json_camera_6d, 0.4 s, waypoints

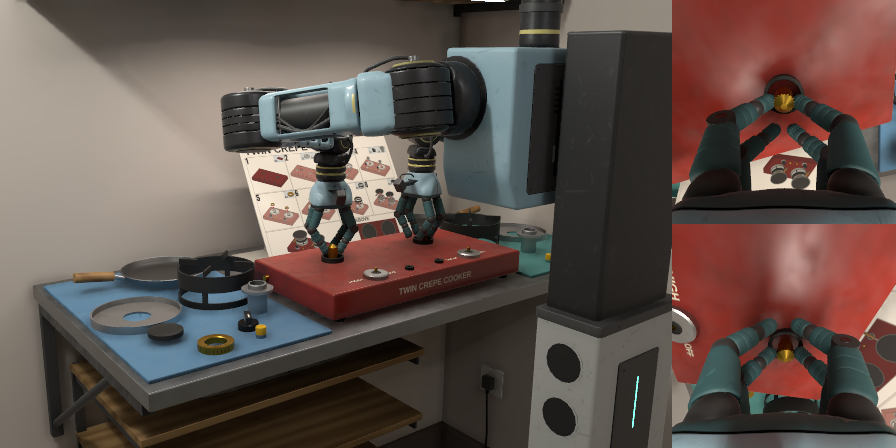R 182 16 1566, -1 97 23, -76 -16 63, 13, tips 19 -15 131, 19 15 131, -19 19 131, -19 -17 131. L -11 42 1452, -1 97 23, -97 5 -23, 16, tips 18 16 131, 19 -16 131, -19 -11 130, -19 11 130. Base. Camera 464, 1 -97 -23
{"right": {"position": [0.182, 0.016, 1.566], "rotation": [-0.646, 0.171, -0.744, -0.764, -0.156, 0.627], "gripper": 0.013, "thumb": [0.019, -0.015, 0.131], "index": [0.019, 0.015, 0.131], "middle": [-0.019, 0.019, 0.131], "ring": [-0.019, -0.017, 0.131]}, "left": {"position": [-0.011, 0.042, 1.452], "rotation": [0.234, 0.224, -0.946, -0.972, 0.046, -0.229], "gripper": 0.016, "thumb": [0.018, 0.016, 0.131], "index": [0.019, -0.016, 0.131], "middle": [-0.019, -0.011, 0.130], "ring": [-0.019, 0.011, 0.130]}, "base": [0.000, 0.000, 0.000]}

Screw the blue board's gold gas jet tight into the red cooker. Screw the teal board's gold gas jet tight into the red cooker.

{"right": {"position": [0.177, 0.015, 1.573], "rotation": [-0.912, 0.087, -0.400, -0.409, -0.212, 0.888], "gripper": 0.000, "thumb": [0.019, 0.003, 0.123], "index": [0.019, -0.011, 0.118], "middle": [-0.019, -0.010, 0.118], "ring": [-0.019, 0.011, 0.118]}, "left": {"position": [-0.003, 0.043, 1.452], "rotation": [-0.207, 0.221, -0.953, -0.978, -0.055, 0.200], "gripper": 0.000, "thumb": [0.018, -0.003, 0.122], "index": [0.019, 0.011, 0.117], "middle": [-0.019, 0.010, 0.118], "ring": [-0.019, -0.010, 0.118]}, "base": [0.000, 0.000, 0.000]}
